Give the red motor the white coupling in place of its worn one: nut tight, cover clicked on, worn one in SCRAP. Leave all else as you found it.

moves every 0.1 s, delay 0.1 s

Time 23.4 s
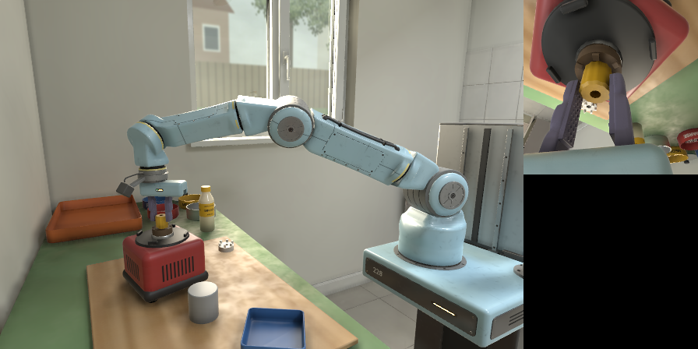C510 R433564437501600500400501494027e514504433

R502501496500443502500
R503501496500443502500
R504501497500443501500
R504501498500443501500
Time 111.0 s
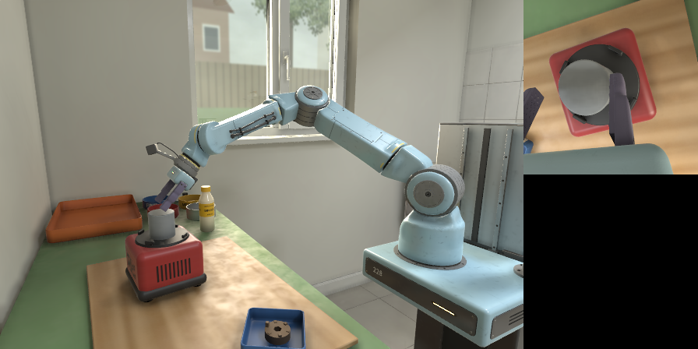C510 R433551444441575470455500590071e535493494

R503473502
R502482502
R501490501
hold
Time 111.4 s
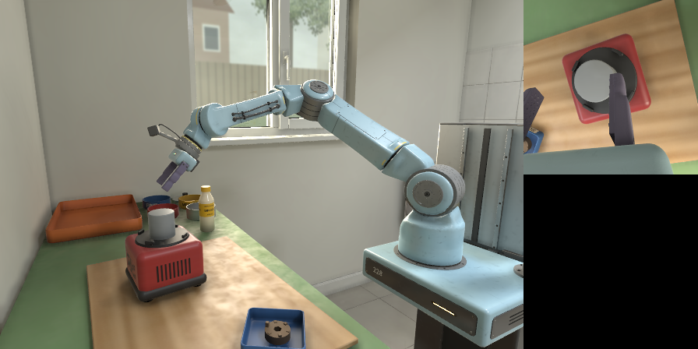C510 R434542445441575470455500590071e537490494

hold
hold
hold
hold
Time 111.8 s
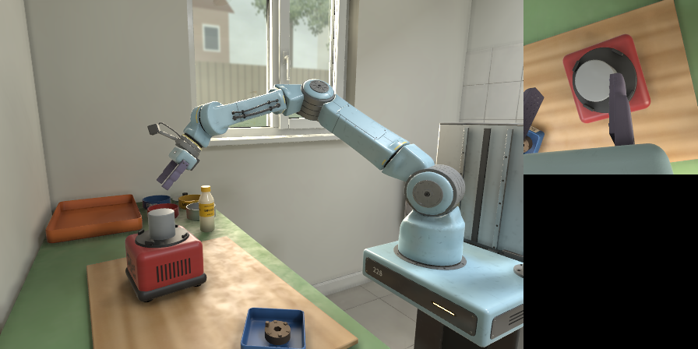C510 R434542445441575470455500590071e537489494

hold
hold
hold
hold
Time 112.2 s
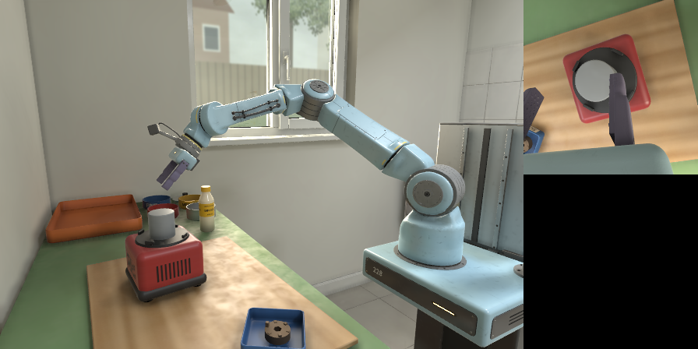C510 R434542445441575470455500590071e537489494

done
